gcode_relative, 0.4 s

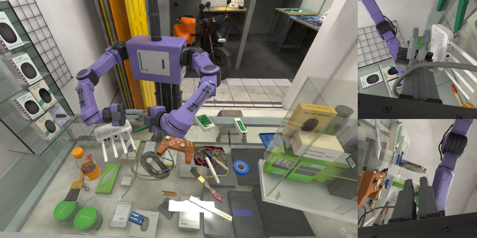R 534 81 1135, -39 92 -6, -48 -14 87, 11. L 586 121 1172, -42 -82 -38, 48 15 -86, 4. Base. Camera 1035 390 1608, -72 -19 -67, -25 97 -1

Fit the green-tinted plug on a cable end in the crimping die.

T1 G91 G1 X0.4 Y-0.1 Z-0.4 A0.0 B0.0 C0.0 S0.0
T2 G91 G1 X0.0 Y-0.1 Z-0.3 A0.0 B0.0 C0.0 S0.4
M100 (base) -63.5 -0.1 0.1
